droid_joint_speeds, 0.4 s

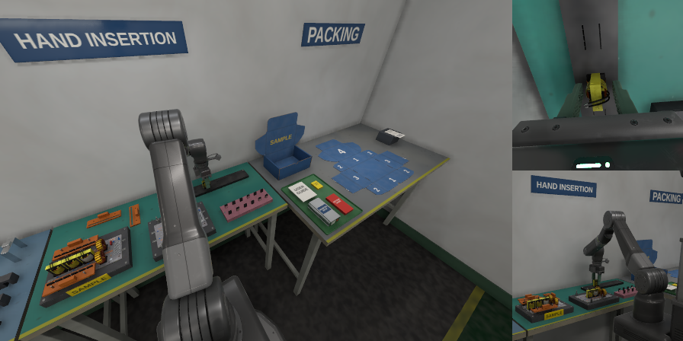R joints 12 59 61 0 60 78, 663 -196 42, 0 0 -100, -100 1 0, 44. Torso joints 447. Base. Camera -94 -46 701, 67 -41 -62, -52 -85 0

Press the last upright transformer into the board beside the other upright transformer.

[0.00, -0.01, 0.02, -0.01, -0.02, 0.01, 1.00, 0.000, 0.000, 0.000, 0.000]
